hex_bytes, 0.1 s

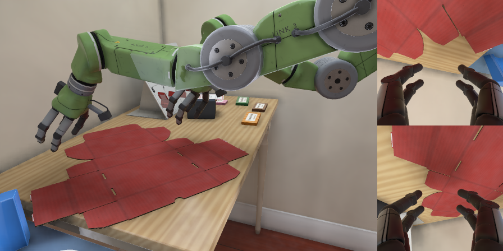R -22 255 784, -39 90 17, -58 -9 -81, 70, tips 18 -43 147, 18 43 147, -18 43 147, -18 -43 147. L -334 253 644, -56 81 18, -19 8 -98, 70, tips 18 43 147, 18 -43 147, -18 -43 147, -18 42 147. Base. Camera 357, -1 35 94, 100 3 0

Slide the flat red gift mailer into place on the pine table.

83D7F487A80080080072D80080080080080080080080080080080080084D80C870800800800714800800800800800800800800800800800800800800800
